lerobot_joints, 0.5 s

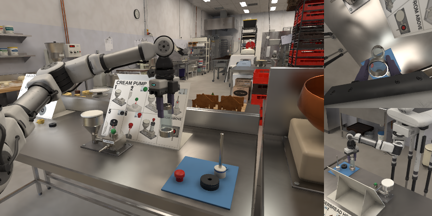R joints -45 108 76 91 71 102 -140, 753 -32 196, 1 0 -100, 100 0 1, 44. Torso joints 630. Camera 219 -473 405, 73 63 -27, 65 -76 -3
{"j1.pos": -45.2, "j2.pos": 108.0, "j3.pos": 76.2, "j4.pos": 91.4, "j5.pos": 71.5, "j6.pos": 102.2, "j7.pos": -140.2, "grip.pos": 40, "t1.pos": 629.6}

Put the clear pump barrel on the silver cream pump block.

{"j1.pos": -60.5, "j2.pos": 109.5, "j3.pos": 73.3, "j4.pos": 92.6, "j5.pos": 69.0, "j6.pos": 104.6, "j7.pos": -143.1, "grip.pos": 35, "t1.pos": 629.6}
